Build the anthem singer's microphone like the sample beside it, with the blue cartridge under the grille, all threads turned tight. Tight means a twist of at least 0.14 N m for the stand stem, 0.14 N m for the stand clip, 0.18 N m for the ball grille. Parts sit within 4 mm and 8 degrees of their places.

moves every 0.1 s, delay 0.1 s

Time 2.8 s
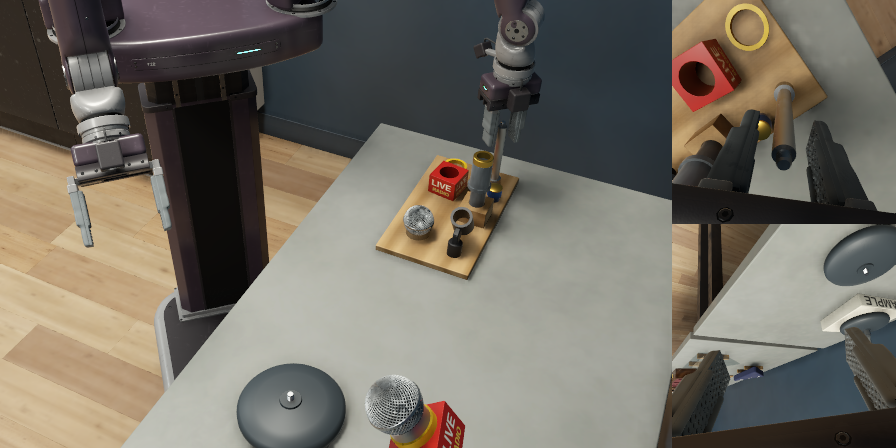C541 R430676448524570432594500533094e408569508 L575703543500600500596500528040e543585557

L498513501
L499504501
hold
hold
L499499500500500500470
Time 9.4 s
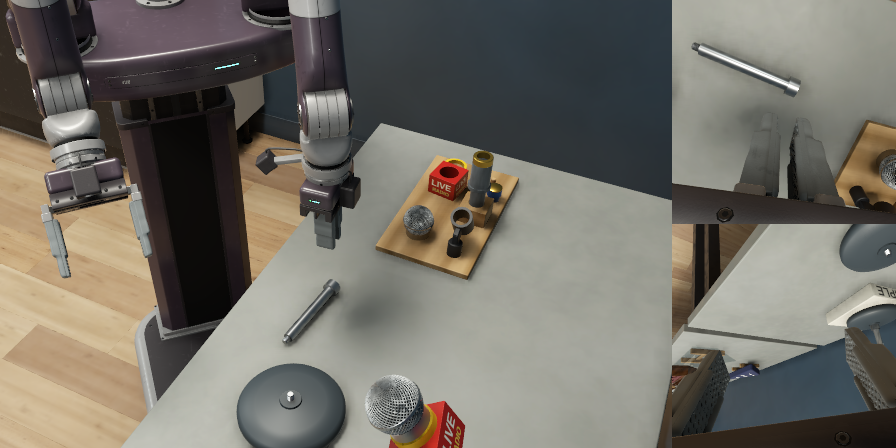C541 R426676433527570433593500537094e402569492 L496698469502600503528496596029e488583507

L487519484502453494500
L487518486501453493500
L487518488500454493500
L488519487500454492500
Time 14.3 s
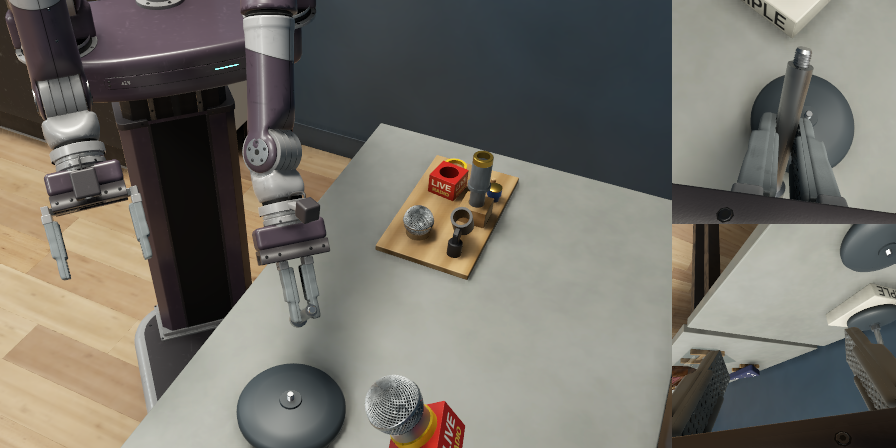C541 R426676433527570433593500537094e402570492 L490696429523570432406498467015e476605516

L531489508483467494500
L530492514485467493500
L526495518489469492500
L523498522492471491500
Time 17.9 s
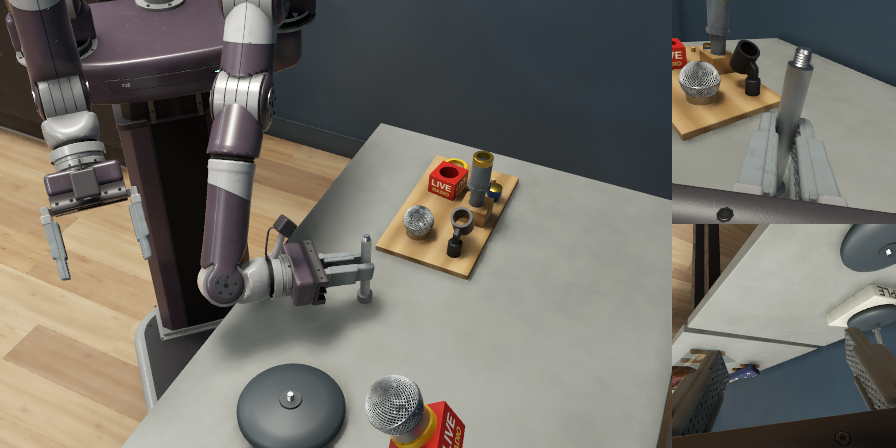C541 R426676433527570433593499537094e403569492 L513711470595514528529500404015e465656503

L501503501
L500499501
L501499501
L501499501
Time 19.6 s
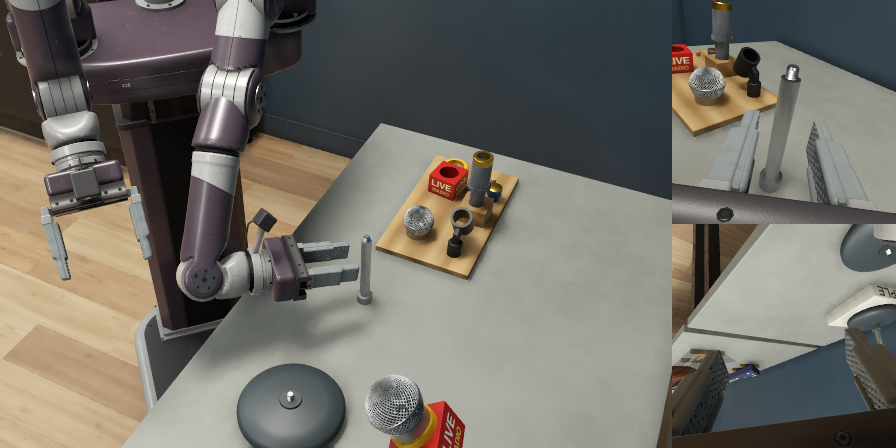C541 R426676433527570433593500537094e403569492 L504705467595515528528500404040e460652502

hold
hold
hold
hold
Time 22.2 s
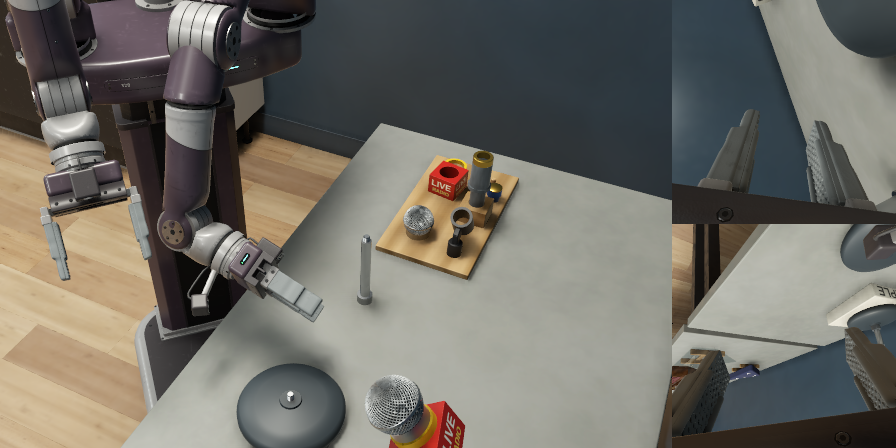C541 R426676433527570433593499537094e403569492 L491703437581530449509579561040e454626500

L468517488549552492500
L472512488540549502500
L482502494530540509500
L493493502526534511500
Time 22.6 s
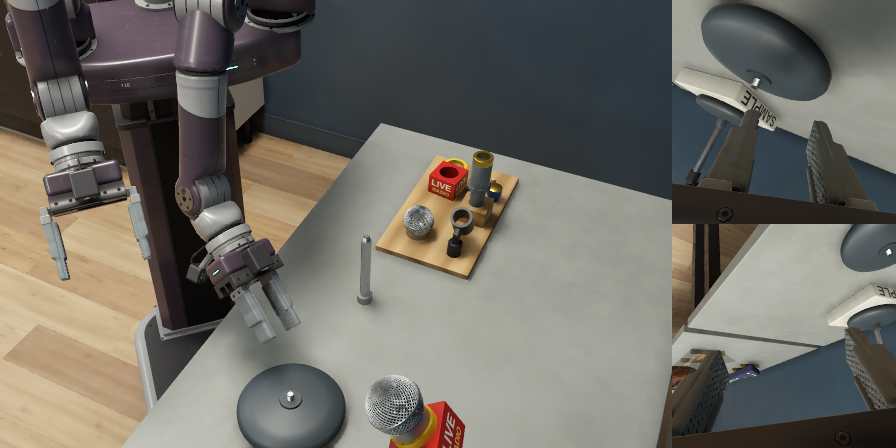C541 R426676433527570433593499537094e403569492 L478710433543562435569523568040e459611500

L503487513524529510500
L510482523523526508500
L517480532522524506500
L523479539522522504500e531472511
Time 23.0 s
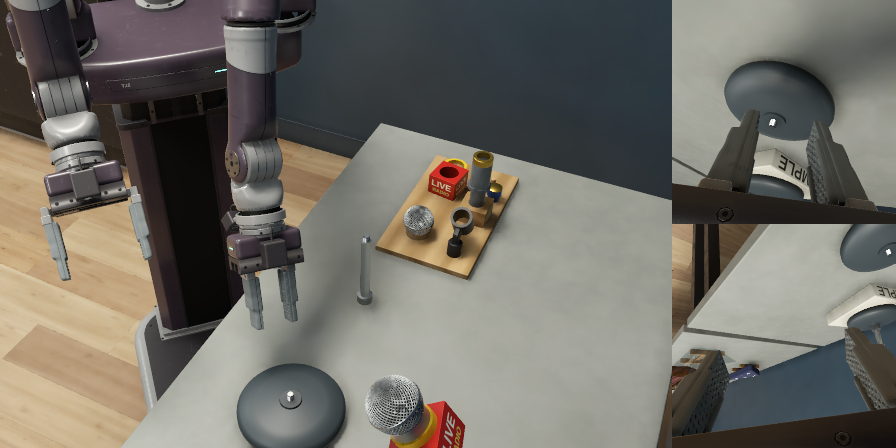C541 R426676433527570433593499537094e403569492 L478705438507587451592514538040e474596502

L527479544521519502500e527476514
L532478547520516500500e523479514
L535475544518514499500e521480515
L539472540516513497500
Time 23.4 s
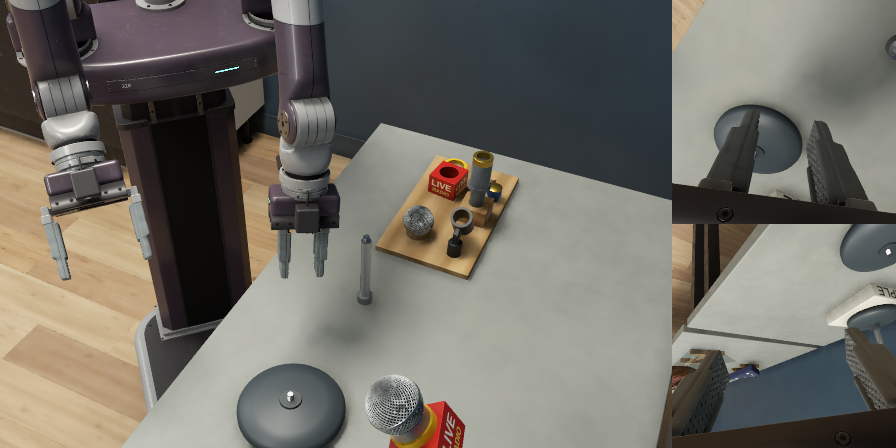C541 R426676433527570433593499537094e402569492 L488697456494598479599509512040e485585508

L543470534512512496500
L542470526508510495500
L535476517504507496500
L524483510502504497500
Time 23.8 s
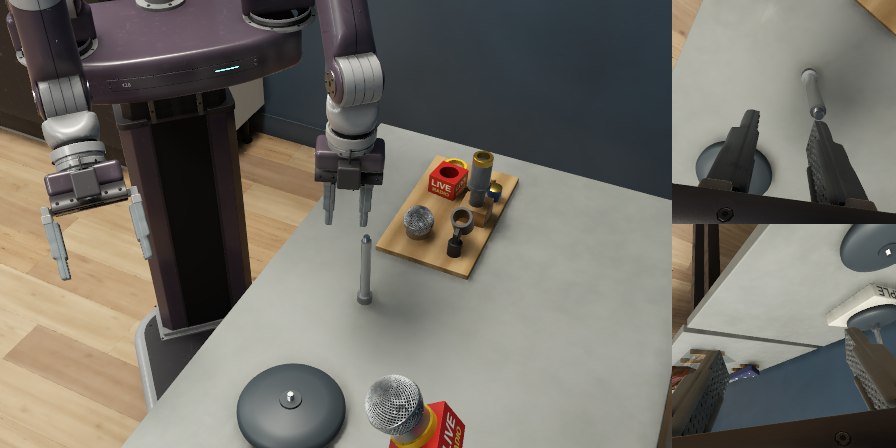C541 R426676433527570433593499537094e403569492 L505685471497600498600503494040e493576516

L513491504501501498500
hold
hold
hold
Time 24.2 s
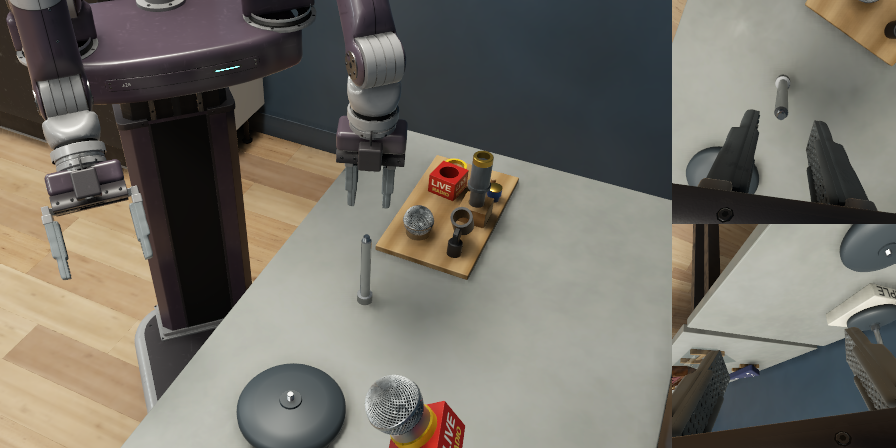C541 R426676433527570433593500537094e403569492 L512681473499600500600501490040e495574519

hold
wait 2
L499499501
L498499501
hold
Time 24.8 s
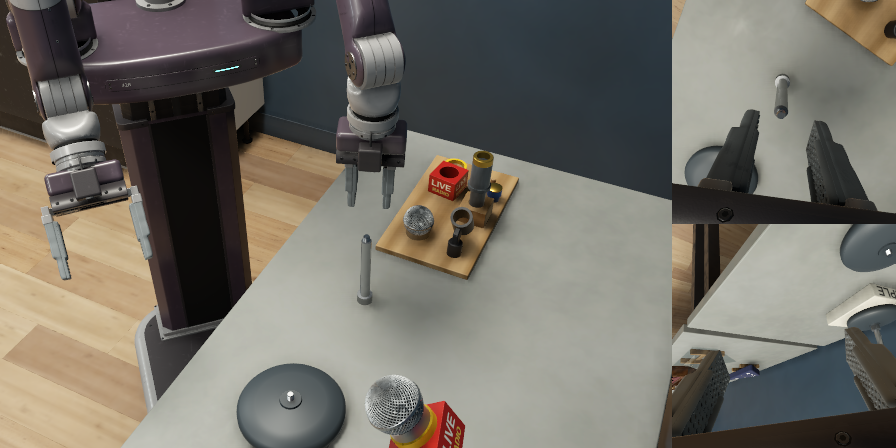C541 R426676433527570433593500537094e403569492 L512681473500600500600500491040e495574518

hold
hold
L500515498
L499531495500500499500
L499540494
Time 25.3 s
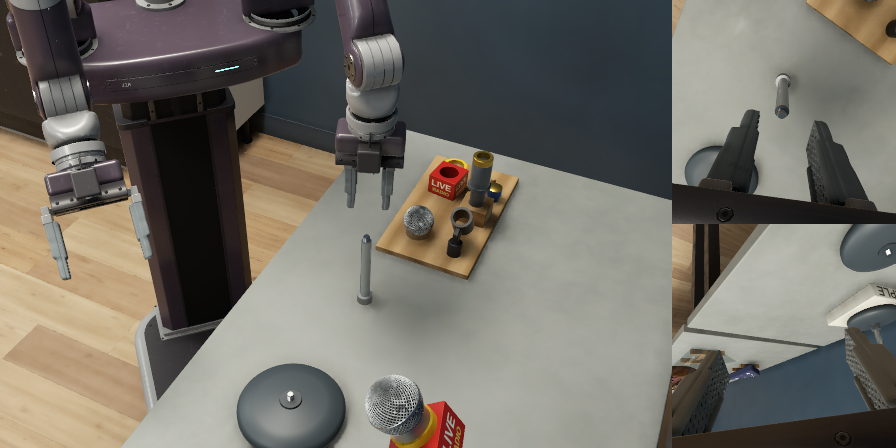C541 R426676433527570433593500537094e403569492 L512683473500600500600500491040e495575517

L499541494
L499540496
L499536498
L500531500
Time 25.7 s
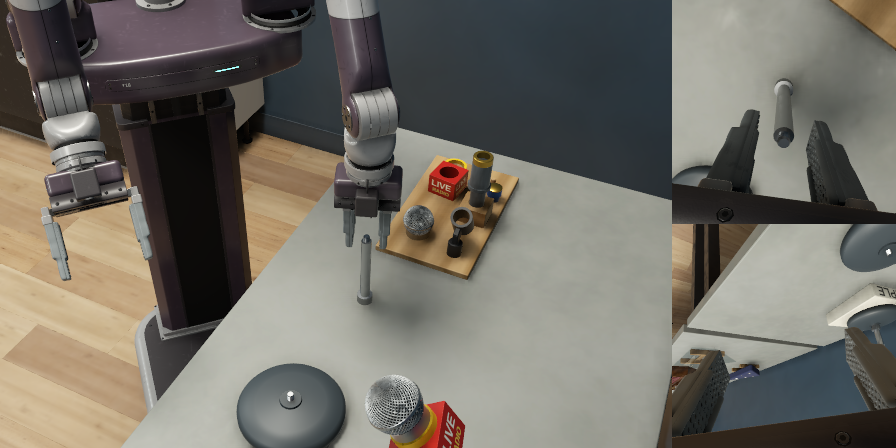C541 R426676433527570433593500537094e403569492 L511700470500600501600500491040e497587509

L500525501
L500514501
hold
hold
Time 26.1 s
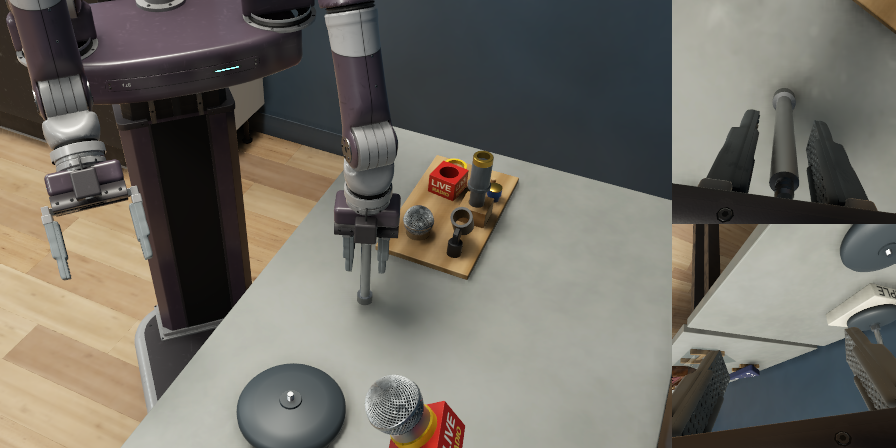C541 R426676433527570433593500537094e403569492 L511711470500600501600500491040e498596505

L500499501
L500499501499500500469
hold
L500499501500500500500
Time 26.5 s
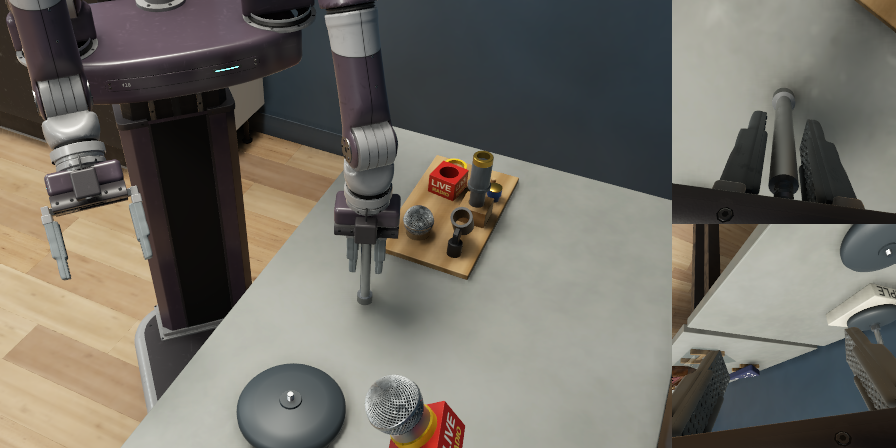C541 R426676433527570433593500537094e403569492 L511711470500600499600500491016e498596505

hold
L499497501
L499487500
L498476500500496500504
L493472502500480500500
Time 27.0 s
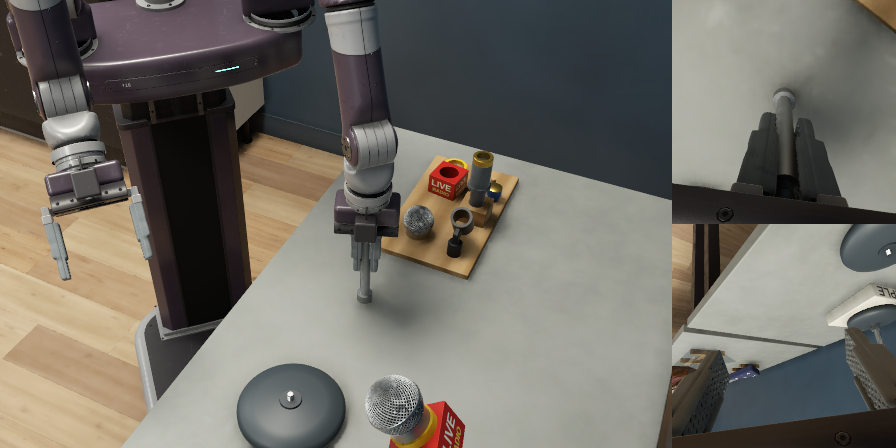C541 R426676433527570433593500537094e403569492 L511709470500600500600500491016e498594506

L487474504501463500500
L482479504501454500500
L480482504501451500500
L479484504500452500500
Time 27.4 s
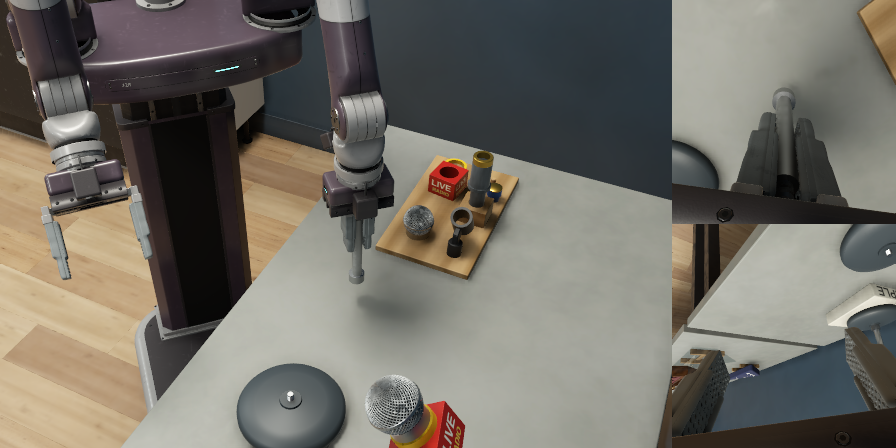C541 R426676433527570433593500537094e403569492 L507699470501600500594499535016e494586510

L480487505500457500500
L487492504500474501500
hold
hold
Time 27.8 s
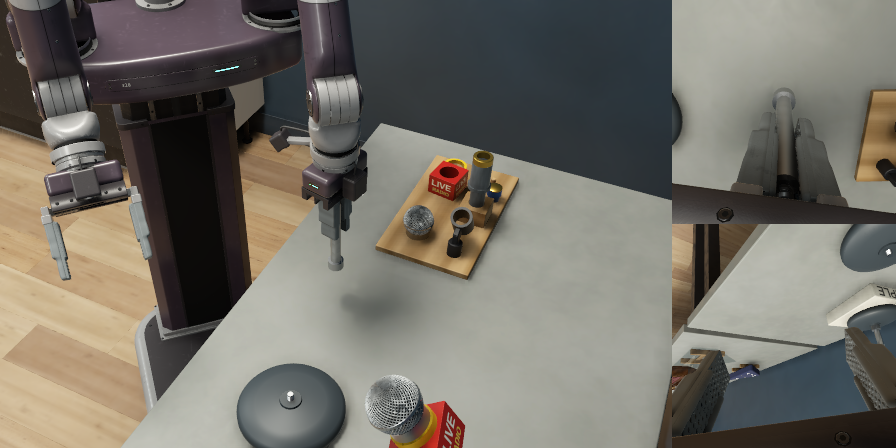C541 R426676433527570433593500537094e403569492 L499694472500600500559500581016e489581512

L501499500500500500500
hold
hold
hold
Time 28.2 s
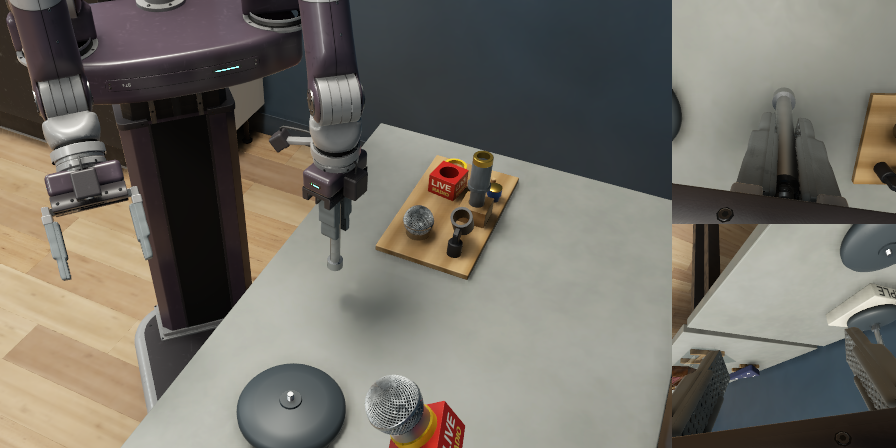C541 R426676433527570433593500537094e403569492 L499694472500600501558500581016e489581512

B504495502
B511487506
B519477511
L497500497 B526468515
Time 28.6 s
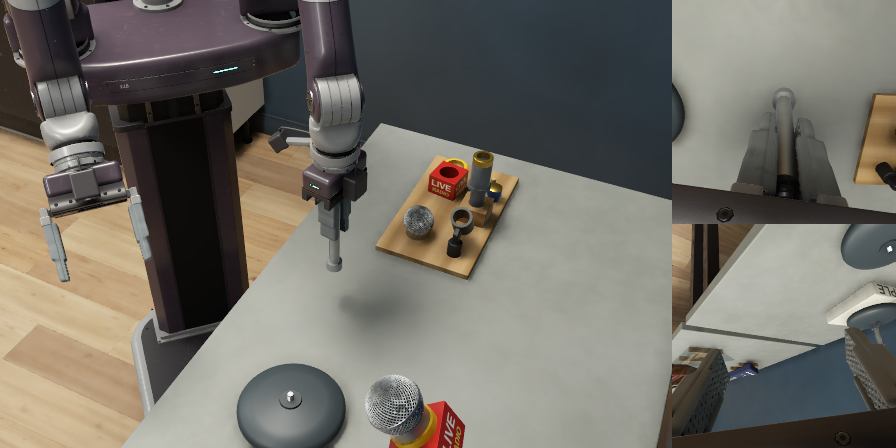C541 R426675430527569433593500538094e402569489 L499694470499600500557500582016e488581510

B533461518
B538455520
B541452522
B542450523
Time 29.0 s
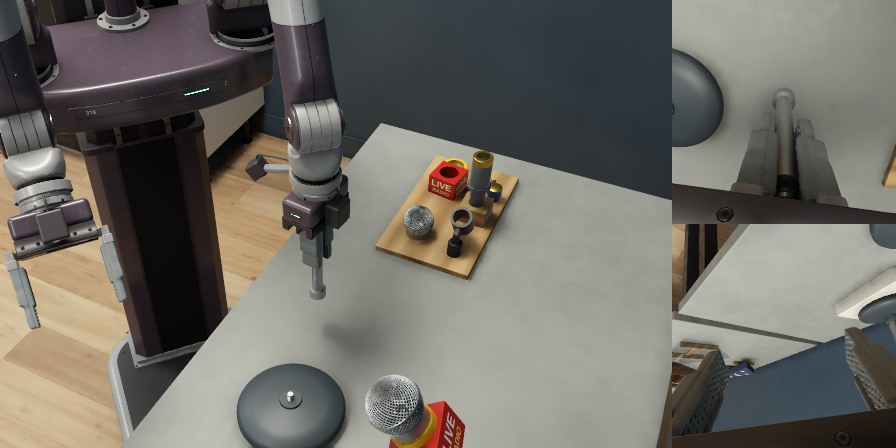C541 R421676410531570435590500543094e395570470 L492694454500600501553500585016e481581495

B543450524
B541452523
B537456521
B532461518
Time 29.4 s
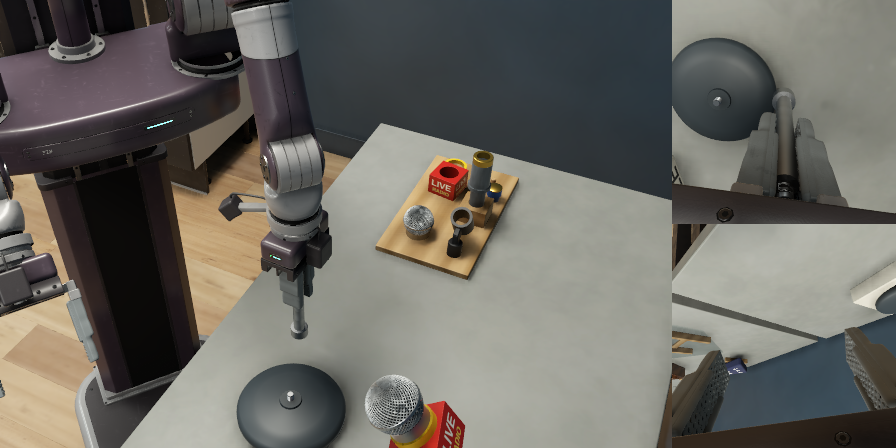C541 R418676386535570438587499549094e388569445 L486694434500600501547500588016e472581475

B527468515
B520477511
B511486506
hold
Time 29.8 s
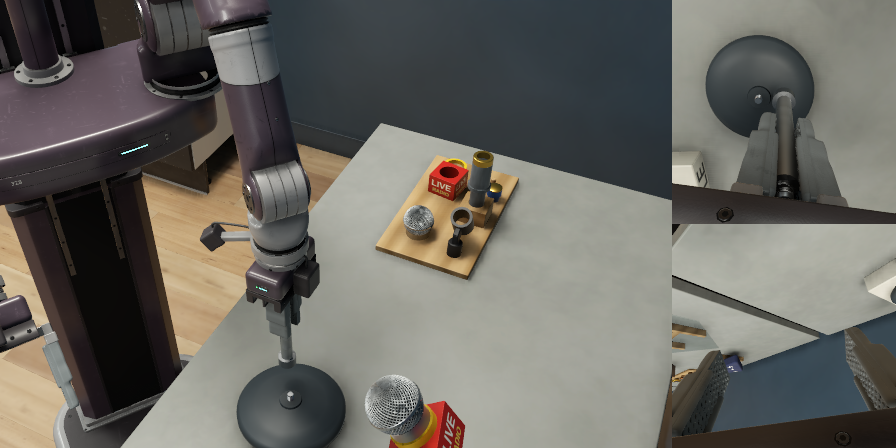C541 R417676372538570439585499552094e385569428 L483694423500600501543499590016e467581462

hold
hold
hold
hold
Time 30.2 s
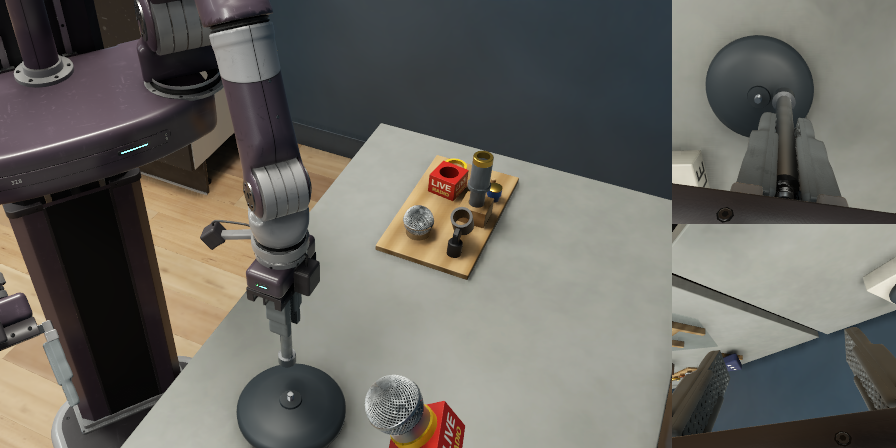C541 R418675373538570439585500552094e384569426 L483694424499600500543500590016e466580461

hold
hold
hold
hold
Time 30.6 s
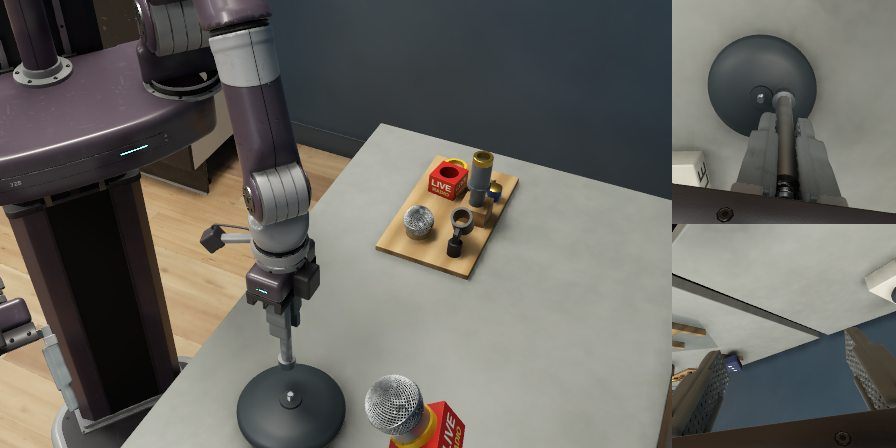C541 R417676372538570439585499552094e384569426 L483694423500600501543500590016e466581461

hold
L501503490
L502507479
L502509479499500499500
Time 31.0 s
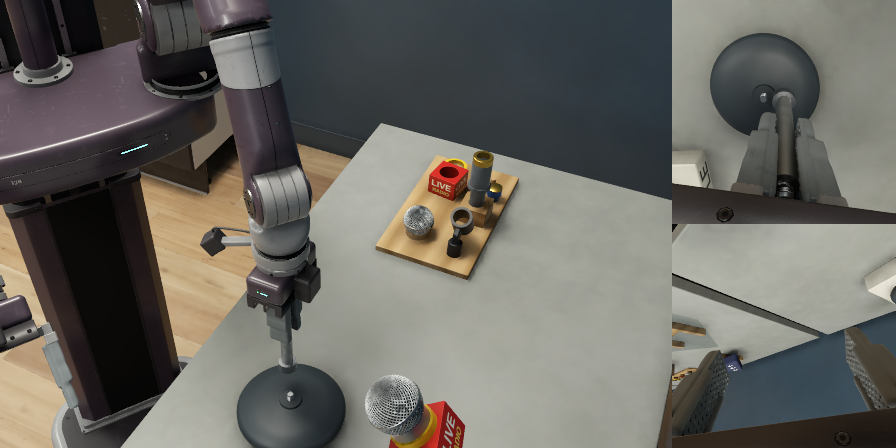C541 R417676372538570439585500552094e384569426 L483695420499600501543500590016e466582460

L502510486
L501509495
L500508500
L499507501
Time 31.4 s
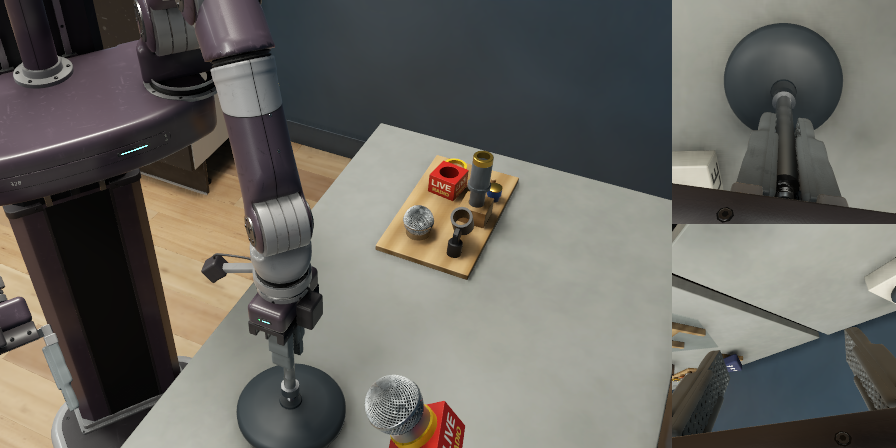C541 R418676372538570439585500552094e384569426 L484699415500600500543500590016e467587456

L499507501
L500504501
L500501501
hold
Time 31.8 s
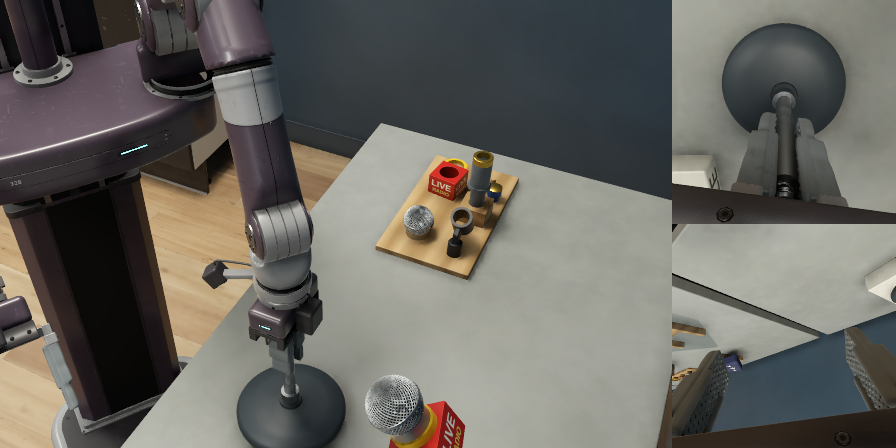C541 R417676372538570439585500552094e384569426 L484702415500600500543500590016e467589455

hold
L500500501500523500500
L500500501500547500500
L500500501500557500500
L500500501500557500500
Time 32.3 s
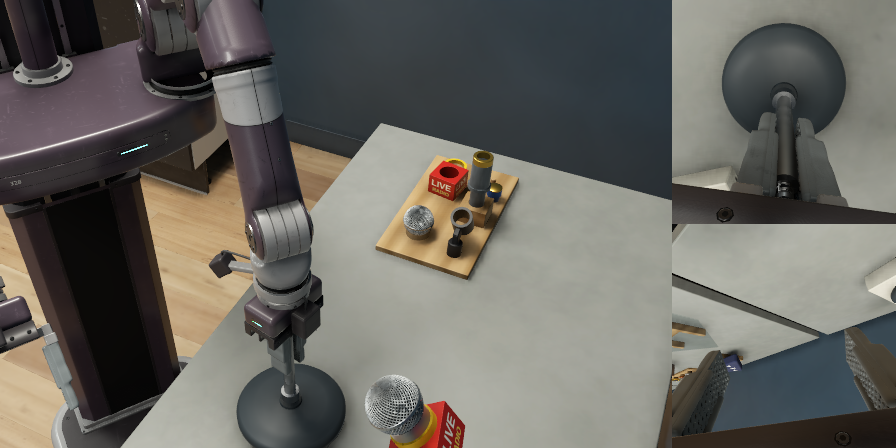C541 R417676372538570439585500552094e384569426 L484702415500600500570500572016e467590455

L500500501500558500500
L500500501500558500500
L500500501500558500500
L500500501500558500500
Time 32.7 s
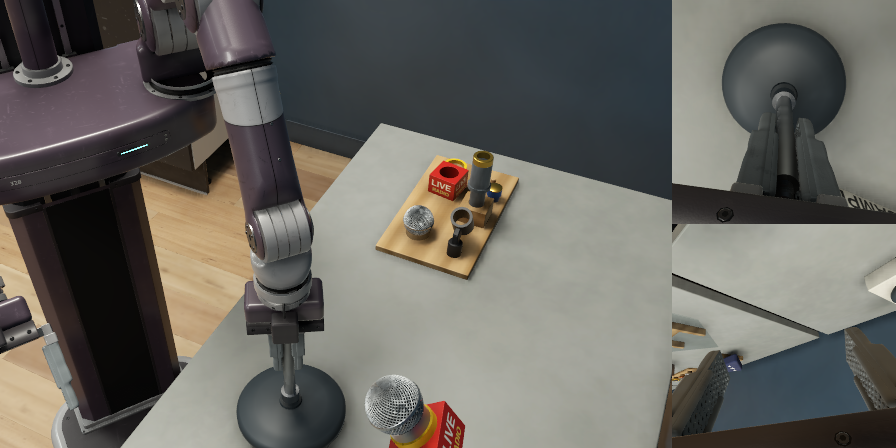C541 R417676372538570439585500552094e384569426 L484702415500600500600500496016e467590455

L500500501500557500500
L500500501499553500500
L500500501499534500500
L500500501500513500500
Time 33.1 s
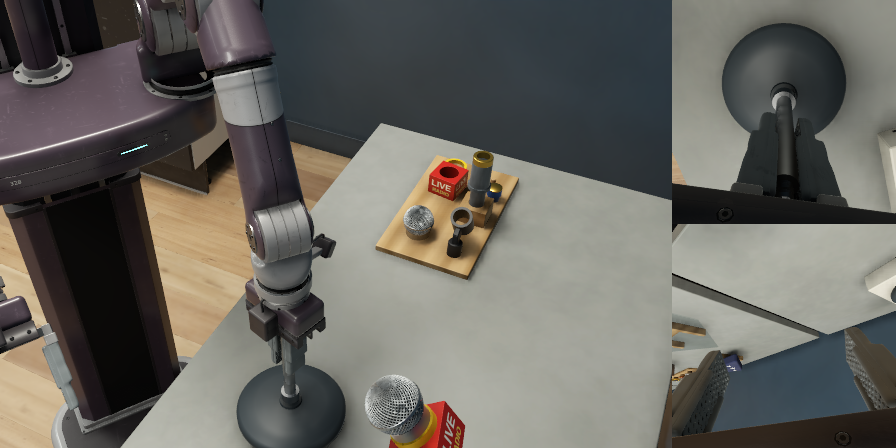C541 R417676372538570439585500552094e384569426 L484702415500600499565499424016e467590455

hold
hold
L500500501500499500524
hold
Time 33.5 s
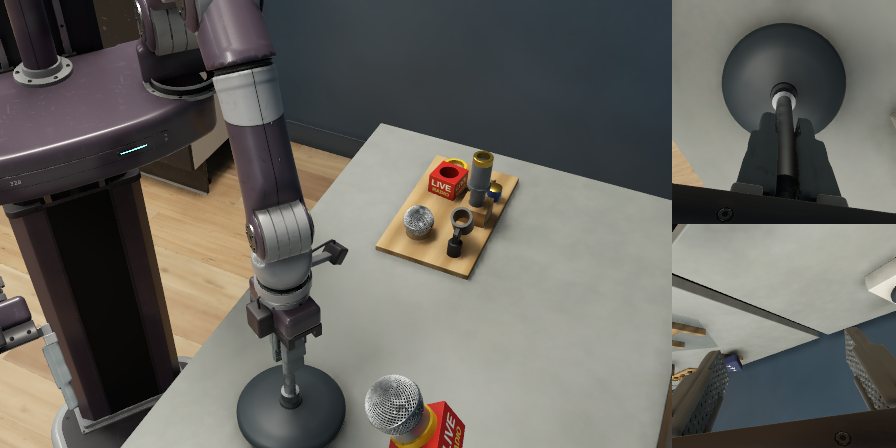C541 R417676372538570439585500552094e384569426 L484702415500600499556499417016e467590455

hold
hold
L500496501
L500485501
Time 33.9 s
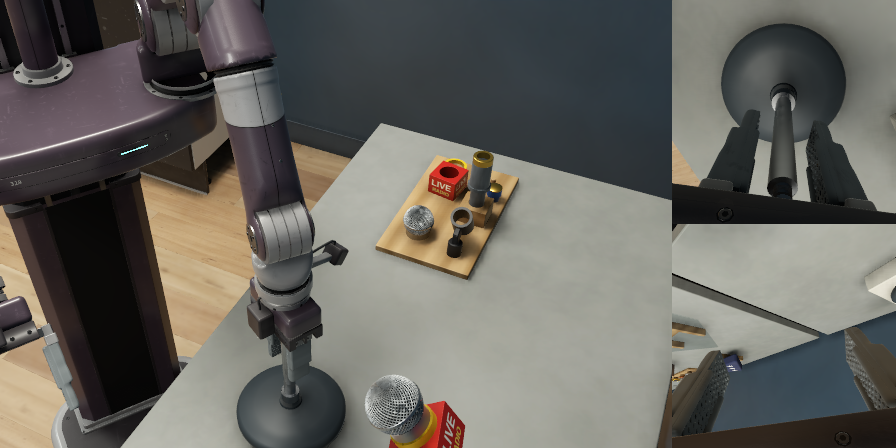C541 R418676372538570439585500552094e384569426 L484702415500600500556500417040e467590455

L500473501
L499466501
L500466502
L503471505500495500500
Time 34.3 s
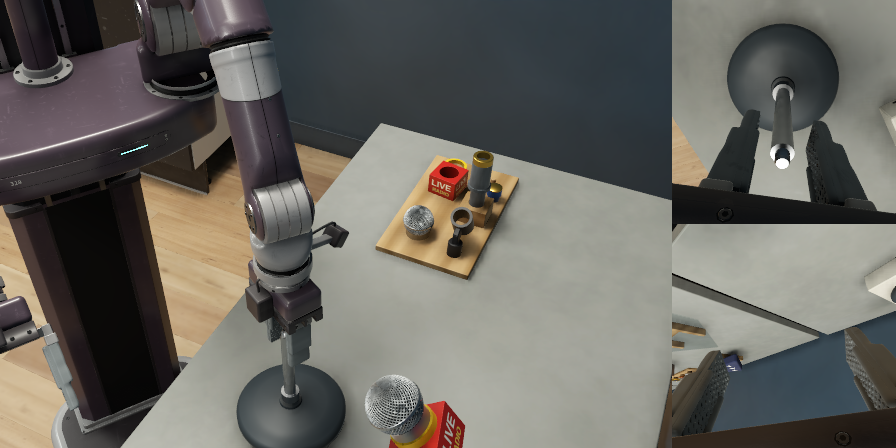C541 R418676372538570439585500552094e384569426 L484693415500600499556499417040e466583458

L508478511500488500500
L518487524500476501500
L528495535500464501512
L534501541500455501500
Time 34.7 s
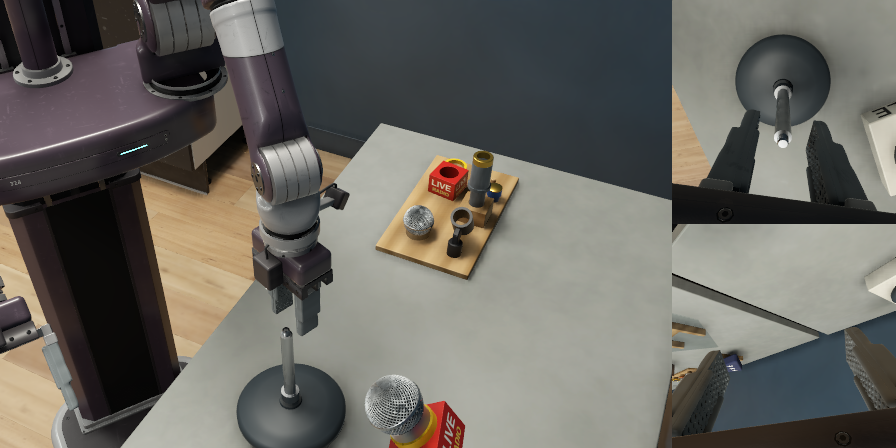C541 R417676372538570439585499552094e384569426 L488683420500600499571499429040e467576464

L535504543500451501500
L533506542500449501500
L532507541501447501500
L531507540501446501500
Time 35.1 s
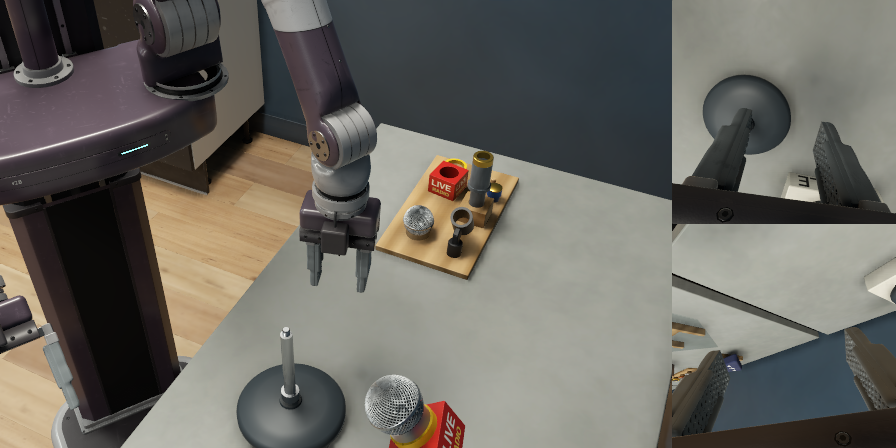C541 R418676372538570439585500552094e384569426 L502685437499600497600501491052e475574473

L530507538501447501500
L530508537501447501500
L530509537501447501500
L530509537501447502500
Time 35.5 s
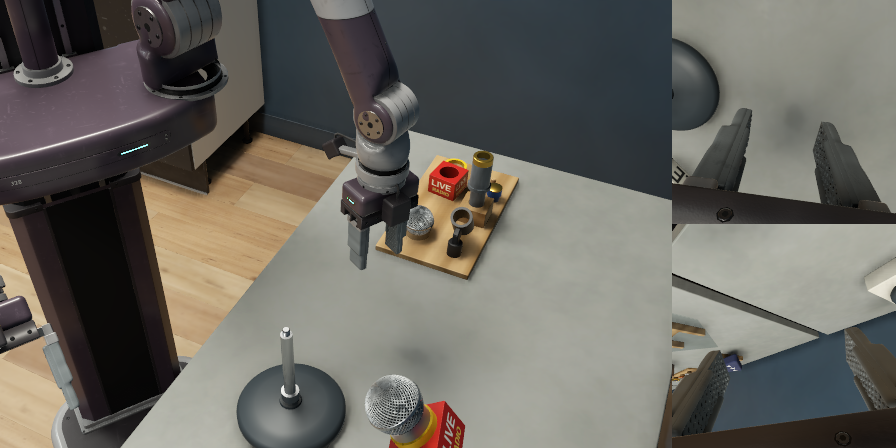C541 R418676372538570439585500552094e384569426 L516688453498600497577504564052e484575481

L529509538501448502500
L530510538501447502500
L531510538501447502500
L532511540501447502500
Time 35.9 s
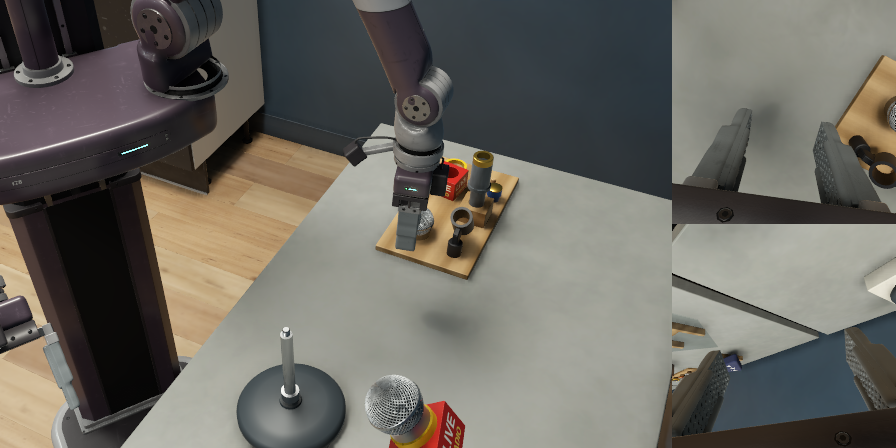C541 R418676372538570439585500552094e384569426 L529692469497600496511505599052e494579490

L533512541502447502500
L533514541502449502500
L532514540502453502500
L528515535501461501500
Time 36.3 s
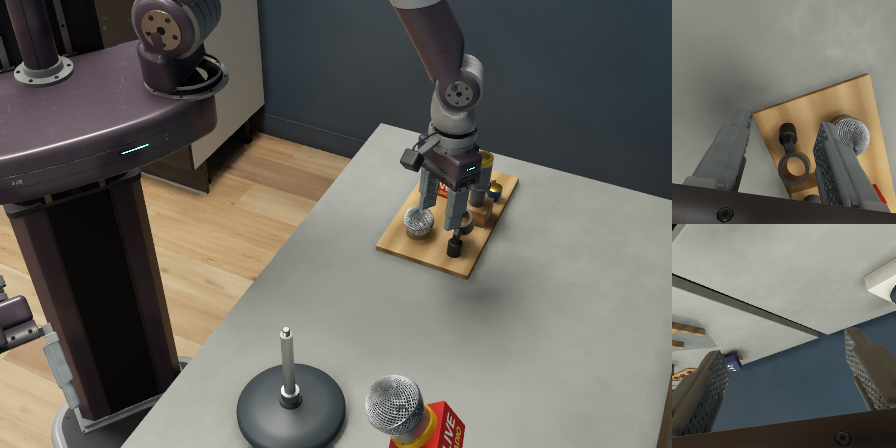C541 R418676372538570439585500552094e384569426 L543697485496600494439502579052e503586500

L521514527501471501500
L511509515501484500500
L503503505
hold
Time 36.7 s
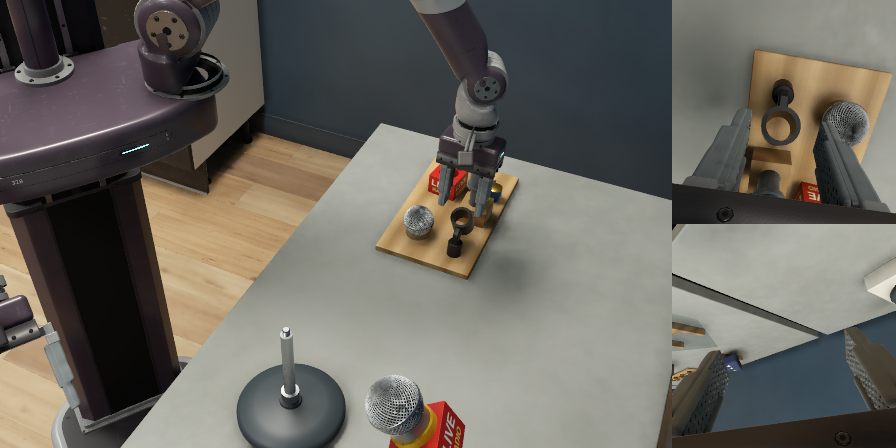C541 R418676372538570439585500552094e384569426 L552703497496600494411499545052e509593507

hold
hold
hold
L502512506
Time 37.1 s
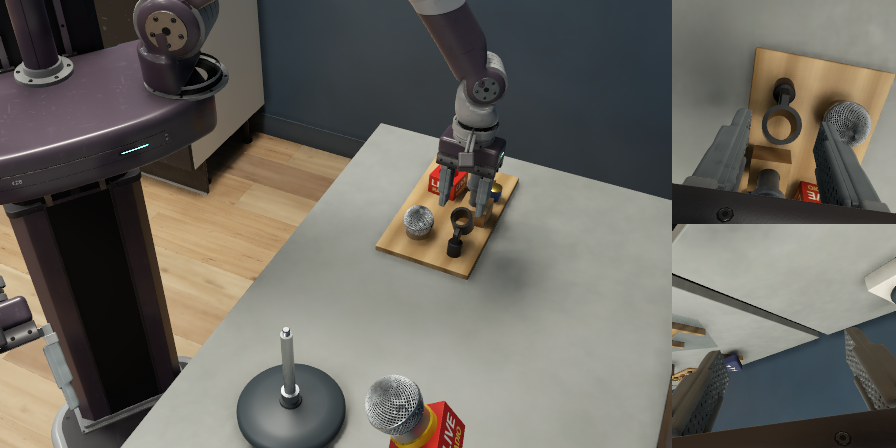C541 R418676372538570439585500552094e384569426 L552703497497600494411500545052e509593507

L504524510500499499500
L502528507
L500523502
L498513500
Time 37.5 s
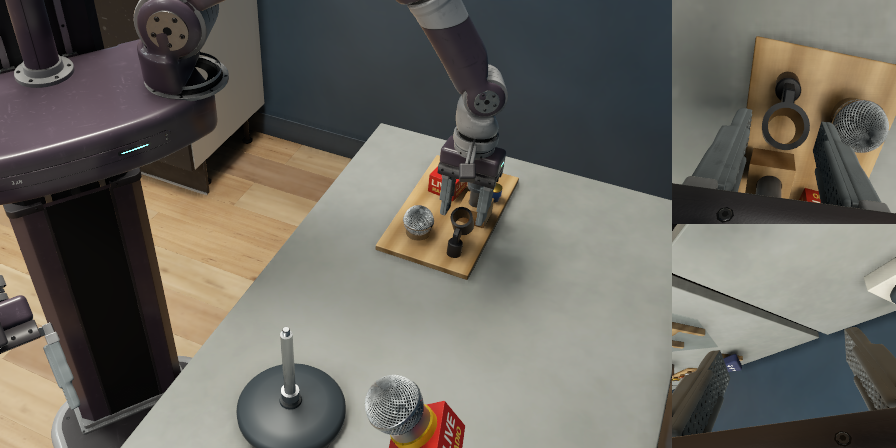C541 R418676372538570439585500552094e384569426 L554711500497600494410500544052e512600508

L498504500
L498499500
hold
hold
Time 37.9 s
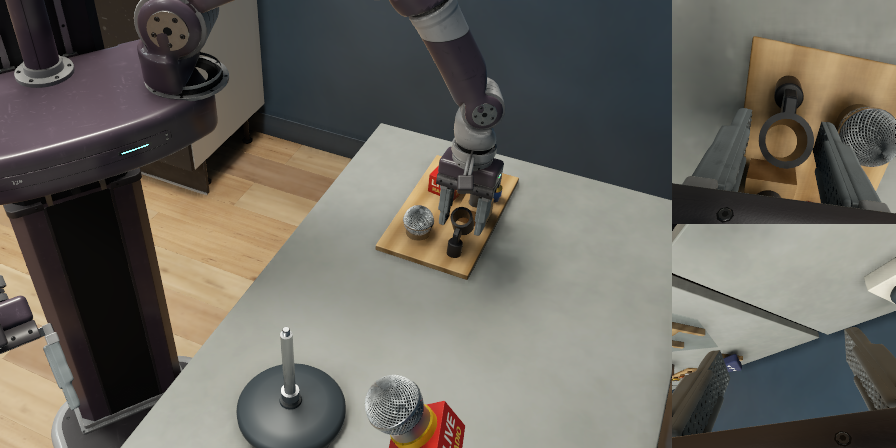C541 R418676372538570439585500552094e384569426 L554715499497600494410500544052e513602508

hold
L499499500499500500460
L499499500499500500460
L499499501500500500463
hold
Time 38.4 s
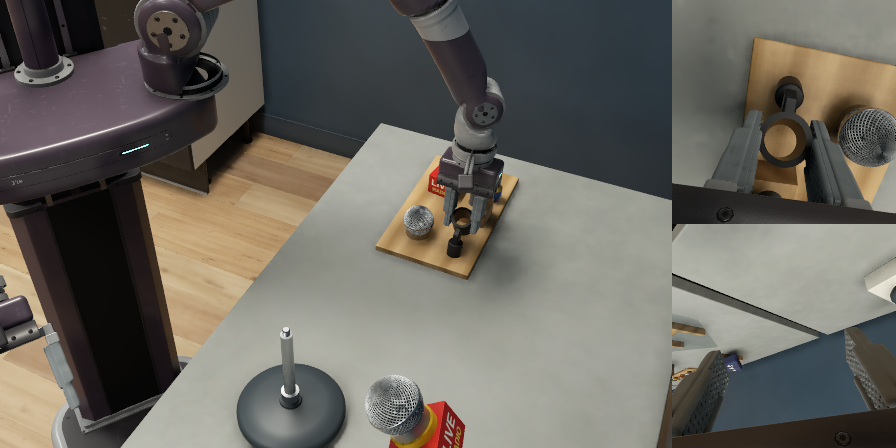C541 R418676372538570439585500552094e384569426 L554715499497600493410501544036e513603508

L498492500
L498480500
L495471495500505499500
L487470486500511499500
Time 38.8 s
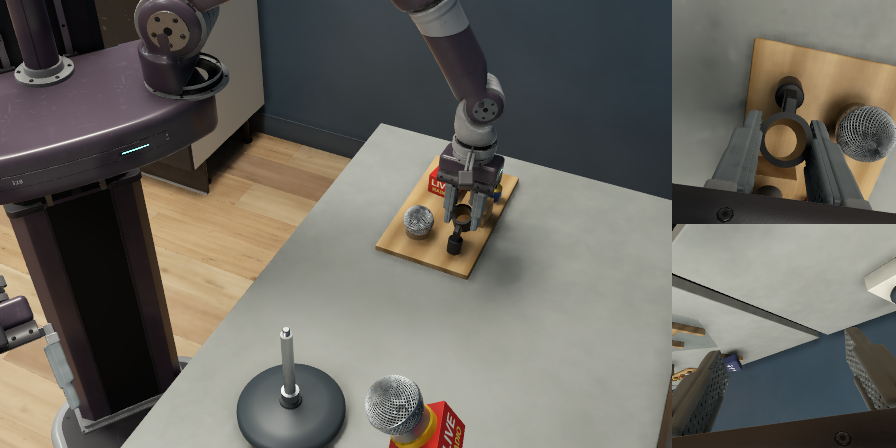C541 R418676372538570439585500552094e384569426 L554712499498600494410501544036e512600508

L478472475500518499500
L473472467500524499500
L469473463500528499500
L468475462500530499500
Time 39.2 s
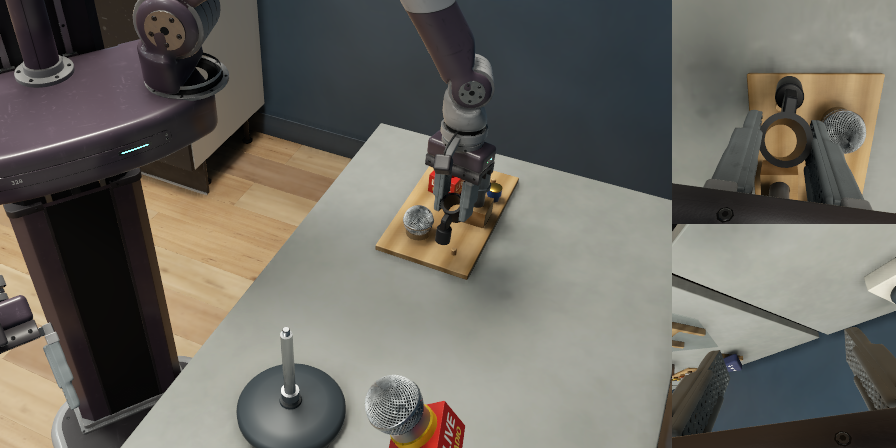C541 R418676372538570439585500552094e384569426 L546700490499600495424502564036e505588502

L467476462500531499500
L467477462500533499500
L467477461500534499500
L467478460500534499500
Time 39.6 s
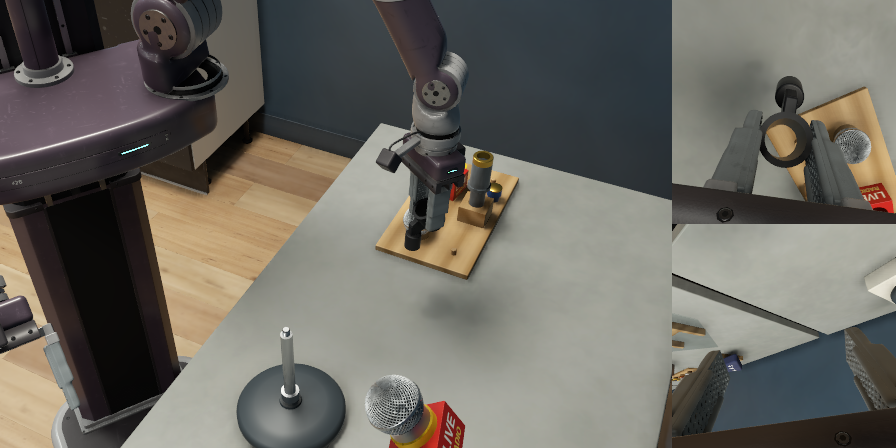C541 R418676372538570439585500552094e384569426 L533690474499600496460503592036e494578493

L467478459500535499500
L467479460500535500500
L467480461500535500500
L467480460500534500500
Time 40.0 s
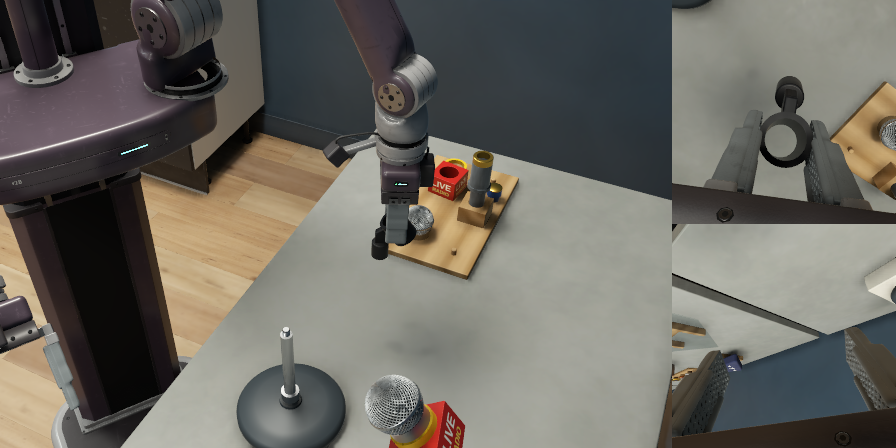C541 R418676372538570439585500552094e384569426 L519681457500600498509502600036e483571485

L467481460500533500500
L466481459500532500500
L466482459500531500500
L466482458500529500500
